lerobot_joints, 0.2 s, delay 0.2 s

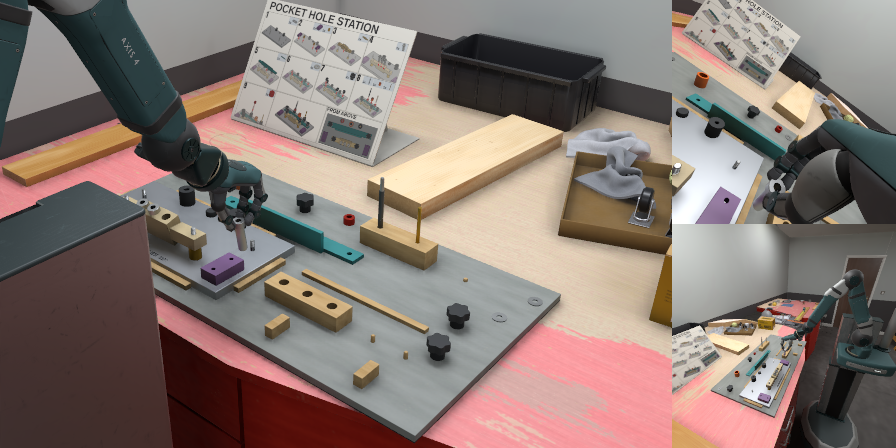R joints 86 17 136 -17 11, 113 -469 142, 13 -13 -98, -9 -99 12, 11, tips 15 33 124, 24 58 126, 6 60 125. Torso joints 753. Base. Camera -711 292 779, 55 -67 -50, -77 -64 1
{"j1.pos": 86.2, "j2.pos": 17.0, "j3.pos": 135.9, "j4.pos": -17.3, "j5.pos": 11.4, "grip.pos": 12, "thumb_x.pos": 15.2, "thumb_y.pos": 32.7, "thumb_z.pos": 123.9, "index_x.pos": 24.5, "index_y.pos": 58.1, "index_z.pos": 125.8, "middle_x.pos": 6.5, "middle_y.pos": 59.6, "middle_z.pos": 124.6, "t1.pos": 752.6, "forward.pos": 0.0, "left.pos": 0.0, "turn_left.pos": 0.0}

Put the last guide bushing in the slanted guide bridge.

{"j1.pos": 73.0, "j2.pos": 14.9, "j3.pos": 137.9, "j4.pos": -22.2, "j5.pos": 8.3, "grip.pos": 1, "thumb_x.pos": 17.7, "thumb_y.pos": 50.4, "thumb_z.pos": 118.0, "index_x.pos": 22.2, "index_y.pos": 47.2, "index_z.pos": 121.5, "middle_x.pos": 5.5, "middle_y.pos": 51.6, "middle_z.pos": 121.6, "t1.pos": 752.6, "forward.pos": 0.2, "left.pos": 0.0, "turn_left.pos": 0.0}
